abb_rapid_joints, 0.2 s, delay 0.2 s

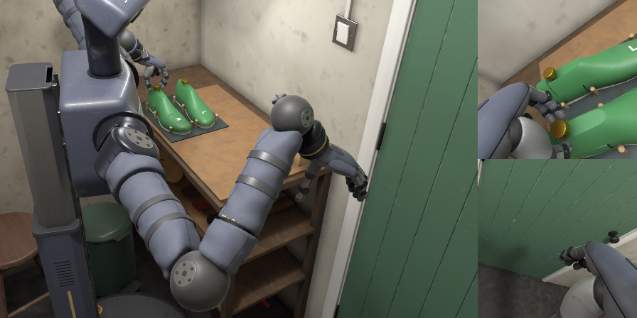R joints 58 76 -19 119 -101 98 -147, 448 -377 321, 0 0 -100, 100 0 0, 96, tips 15 -12 123, 21 106 124, 4 106 125, -13 107 122, -28 104 102. L joints 34 138 -86 127 34 -5 79, 225 570 112, 0 0 -100, -91 -42 0, 29, tips 15 -25 124, 24 -69 125, 6 -69 125, -10 -40 66, -22 -39 60. Torso joints 713. Base. Camera 42 -1061 925, 25 78 -57, 96 -27 5
T_ROB_R: MoveAbsJ [57.6,75.8,-19.2,119.1,-100.7,98.1,-146.8], vmax, fine, tool0;
T_ROB_R: g_MoveTo 96.0;
T_ROB_R: Set_thumb [14.9,-12.1,123.1];
T_ROB_R: Set_index [21.1,105.7,124.2];
T_ROB_R: Set_middle [3.9,106.3,125.3];
T_ROB_R: Set_ring [-12.5,106.7,121.6];
T_ROB_R: Set_little [-28.2,104.4,102.2];
T_ROB_L: MoveAbsJ [33.7,138.0,-86.0,127.1,33.7,-4.9,79.2], vmax, fine, tool0;
T_ROB_L: g_MoveTo 29.5;
T_ROB_L: Set_thumb [15.0,-24.6,124.0];
T_ROB_L: Set_index [23.5,-68.9,125.4];
T_ROB_L: Set_middle [6.0,-69.1,125.2];
T_ROB_L: Set_ring [-9.7,-40.1,66.2];
T_ROB_L: Set_little [-21.6,-38.9,59.6];
Set_torso [712.9];
Set_base [0.0,0.0,0.0];

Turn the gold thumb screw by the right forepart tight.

T_ROB_R: MoveAbsJ [57.6,75.9,-19.2,119.1,-100.7,98.1,-146.8], vmax, fine, tool0;
T_ROB_L: MoveAbsJ [32.7,137.7,-85.6,126.1,33.4,-3.1,78.7], vmax, fine, tool0;
T_ROB_L: g_MoveTo 19.2;
T_ROB_L: Set_thumb [15.1,-27.0,125.0];
T_ROB_L: Set_index [23.6,-60.6,125.5];
T_ROB_L: Set_middle [5.9,-60.7,125.2];
T_ROB_L: Set_ring [-9.8,-40.1,66.3];
T_ROB_L: Set_little [-21.5,-38.9,59.6];
